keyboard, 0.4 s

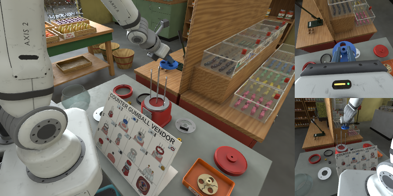R 103 311 667, 59 67 45, 60 0 -80, 20. Base. Camera 722, 1 63 78, 100 -2 0

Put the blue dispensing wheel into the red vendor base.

> a33 f8 w24 e1 x20
